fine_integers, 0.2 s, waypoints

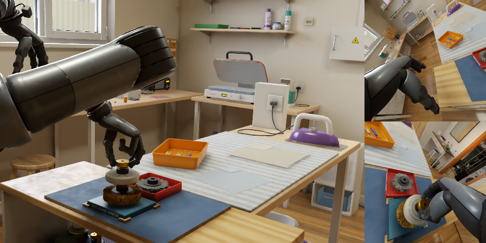R 582 -228 977, -1 0 -100, 53 -85 0, 29, tips 17 22 123, 25 68 124, 6 67 125, -13 42 57. L 616 75 1193, 0 0 -100, -100 0 0, 96, tips 17 13 122, 29 -106 123, 6 -107 125, -18 -107 121. Camera -351 -669 1291, 94 29 -19, 30 -95 4
58228,-22809,97715,-30202,-8594,106,2855,1679,2237,12346,2541,6777,12440,560,6707,12451,-1347,4201,5721,61577,7488,119252,22221,-22201,-4,9600,1691,1266,12195,2906,-10597,12349,560,-10690,12459,-1799,-10700,12100

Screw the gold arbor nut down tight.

58250,-22900,97733,-31173,4167,216,1404,1740,3008,12200,2538,6387,12335,560,6199,12300,-1341,4253,5667,61523,7530,119266,22218,-22193,-1,9600,1691,1266,12195,2906,-10597,12349,560,-10690,12459,-1799,-10700,12100
